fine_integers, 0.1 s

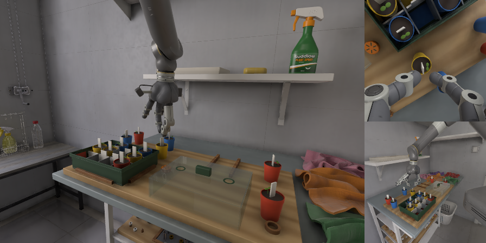R 538 357 135, -1 15 -99, -6 99 15, 13, tips 0 -19 175, 30 125 157, 0 17 178, -30 123 158. Base. Camera 326 -269 294, 42 89 -19, 91 -42 3
53821,35682,13520,882,-31286,-2373,1318,0,-1920,17521,3034,12482,15683,0,1728,17784,-3034,12312,15847,0,0,0

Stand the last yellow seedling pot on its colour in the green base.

53825,35705,12055,1358,-31227,-2502,1336,0,-1933,17518,3034,12488,15676,0,1676,17783,-3034,12570,15601,-5,0,0
